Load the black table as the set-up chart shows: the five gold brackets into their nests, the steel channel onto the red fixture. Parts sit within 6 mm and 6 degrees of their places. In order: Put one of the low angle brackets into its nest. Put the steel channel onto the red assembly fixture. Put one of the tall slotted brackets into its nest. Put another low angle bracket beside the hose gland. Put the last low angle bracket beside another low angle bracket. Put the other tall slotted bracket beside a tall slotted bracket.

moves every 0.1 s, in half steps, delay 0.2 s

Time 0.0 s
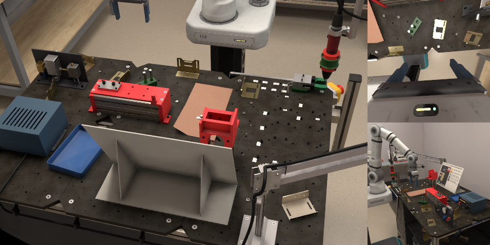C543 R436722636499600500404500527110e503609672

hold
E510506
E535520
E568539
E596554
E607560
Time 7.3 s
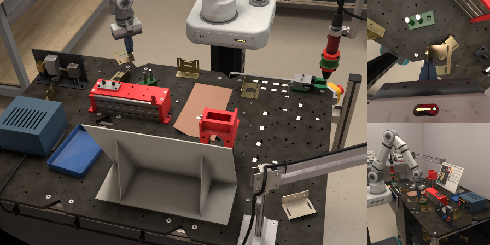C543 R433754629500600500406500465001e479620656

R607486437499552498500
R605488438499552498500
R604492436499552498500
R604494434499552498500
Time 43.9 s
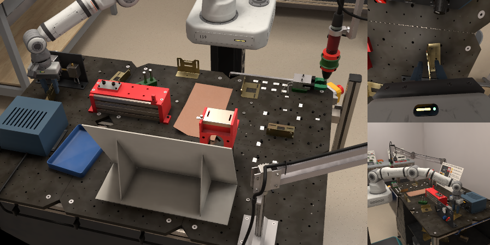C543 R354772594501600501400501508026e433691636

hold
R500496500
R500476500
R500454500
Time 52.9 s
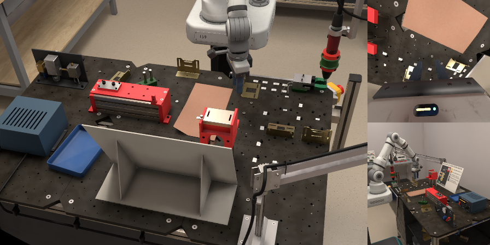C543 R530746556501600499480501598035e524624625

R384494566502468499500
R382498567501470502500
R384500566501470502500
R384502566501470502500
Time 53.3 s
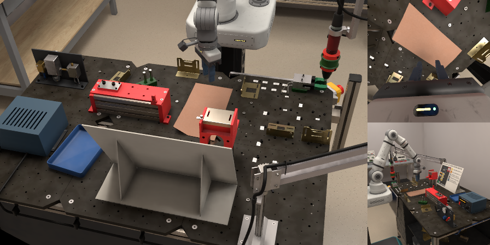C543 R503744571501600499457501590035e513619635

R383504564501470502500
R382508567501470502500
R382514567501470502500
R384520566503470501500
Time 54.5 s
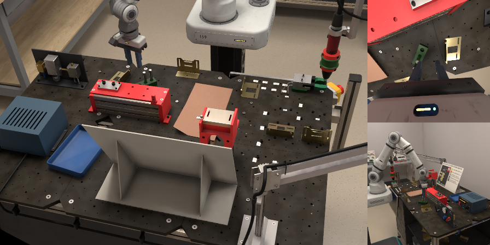C543 R434757611501600500413501549035e477625646

R473526512
R486516507
R492506503
hold
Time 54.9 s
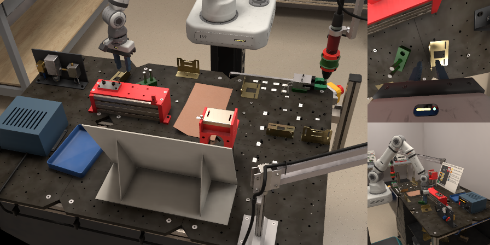C543 R423766617500600500411500545035e467631646

R500500500
hold
R500504500
R499524498
R499546498
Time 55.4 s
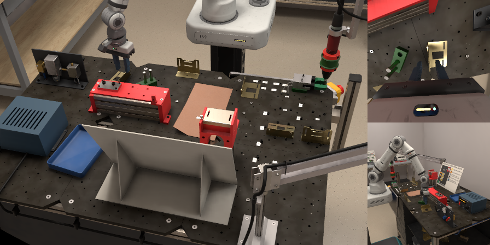C543 R422767618500600500411500546035e466632646

R499554498
R500546500500500500466
R500526500
hold
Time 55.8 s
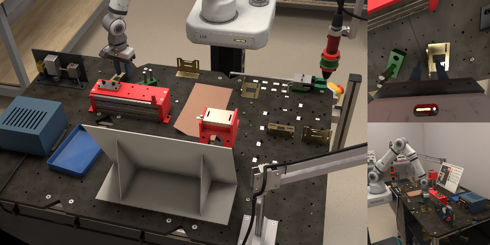C543 R422774617500600500411500546035e462636643

hold
hold
hold
hold
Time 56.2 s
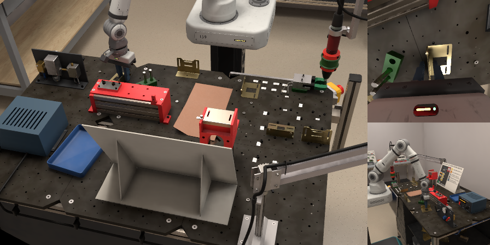C543 R422778617500600500411500546017e460638642

hold
R500496500
R500476500
R500454500
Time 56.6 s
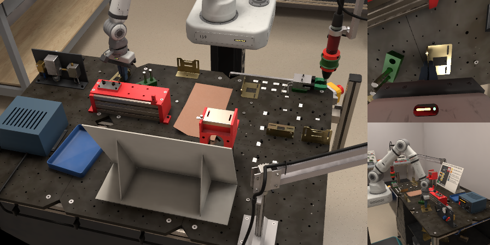C543 R422778617500600500411500546001e460638642

R501448502
R501458502
R500472500
R499482498
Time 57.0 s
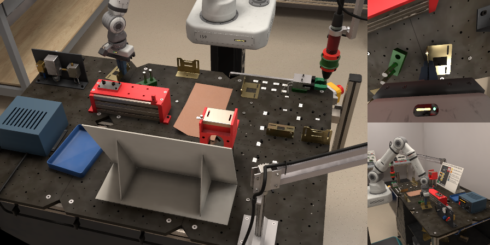C543 R422769617500600500411500546001e464634644

hold
R500496500
hold
hold
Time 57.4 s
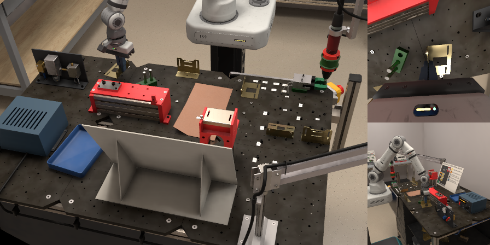C543 R422766617500600500411500546001e466632646

R519478495500502500500
R540454487500504500500
R568432477500510500500
R587426470500516500500
R600430465500524500500
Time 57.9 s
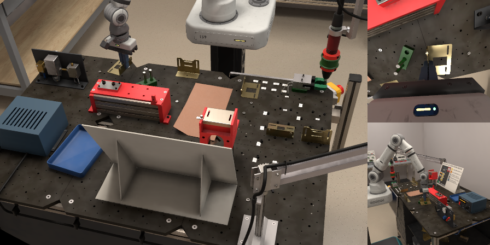C543 R427760615500600500412500547001e470628647

R608440465500530500500
R614452462500534500500
R618462461499534498500
R622472460499534498500
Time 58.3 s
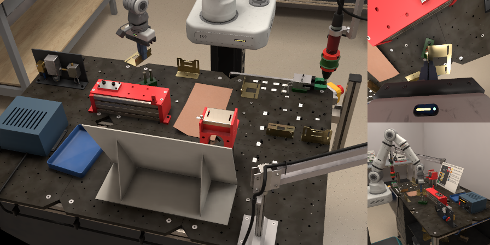C543 R448747608499600500422499563001e488618650

R621480458499536498500
R623488457501536497500
R623492459501534497500
R623498459500534500500
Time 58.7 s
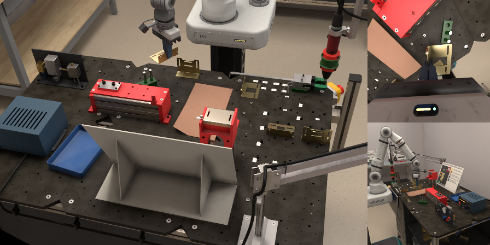C543 R473741600500600500440500580001e503613652

R623504459500536500500
R623510459499536498500
R623514457499534498500
R623518459499534498500
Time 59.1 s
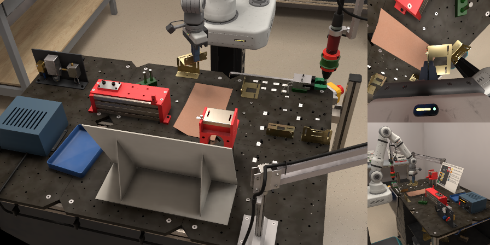C543 R499741592499600501462499592001e512612650

R623522459499536498500
R621528458499536498500
R621534458499534498500
R619538459500534500500
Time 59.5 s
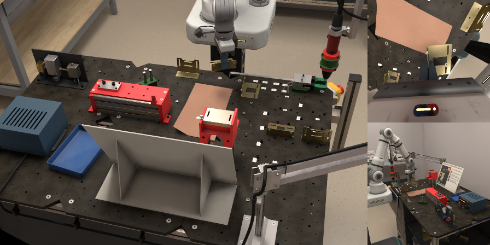C543 R521745584500600500483500598001e521614643

R620540460500534500500
R618544461499534498500
R615546460499532498500
R608548463499526498500
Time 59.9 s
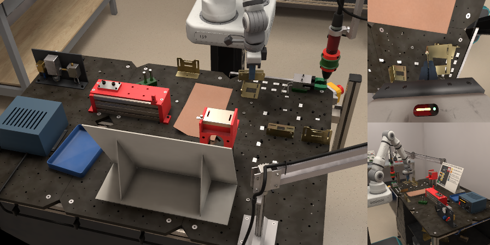C543 R548753575500600500510500600001e533621632

R596546467499518498500
R574538475499510498500
R553526483
R532516488
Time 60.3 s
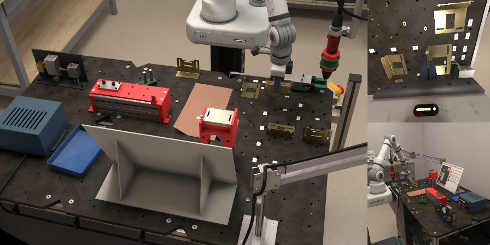C543 R569762568500600500526500597001e545630622

R519510493
hold
hold
hold
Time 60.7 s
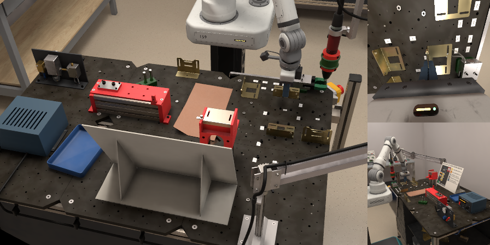C543 R575766566501600500527500596001e550635619

R502524499498502501500
R506548498
R504556501499500503500
R502544499
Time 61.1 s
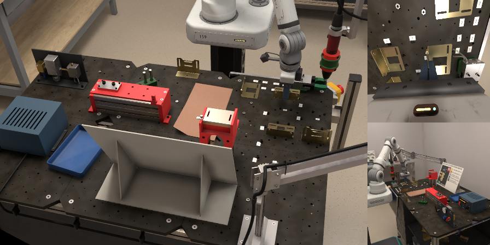C543 R575767566501600499527500596001e551636618

R500530500
R499518498500500500525
R499508498
R497506499
